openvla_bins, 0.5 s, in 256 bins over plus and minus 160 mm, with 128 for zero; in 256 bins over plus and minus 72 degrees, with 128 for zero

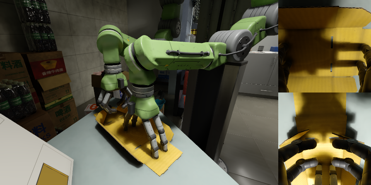R -88 67 511, 2 93 38, 75 -26 61, 24, tips 18 -20 131, 18 20 130, -18 20 130, -18 -20 131. L 12 142 417, 1 93 38, 63 28 -72, 126, tips 18 75 147, 18 -74 147, -18 -74 146, -18 74 147. Base. Camera 304, -2 -92 -38

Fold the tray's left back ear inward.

135 172 132 128 128 128 49 128 128 128 128 128 128 128 128 128 128 128 128 128 128 128 128 128 128 238 128 128 129 128 128 128 128 128 128 128 128 128 128 128 128
